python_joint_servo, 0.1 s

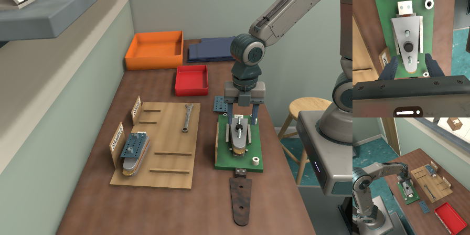R joints 27 8 48 122 -7 52 119, 419 110 100, 0 0 -100, -100 8 0, 58. Torso joints 383. Base. Camera 525 822 617, 11 -81 -58, -99 -8 -7
arm.servo_j([0.479, 0.140, 0.833, 2.133, -0.129, 0.915, 2.077])
arm.gripper.move(0.058)
torso.move(0.383)
base.move(0.000, 0.000, 0.000)

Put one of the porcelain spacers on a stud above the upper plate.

arm.servo_j([0.587, 0.009, 0.793, 2.206, -0.006, 0.928, 1.861])
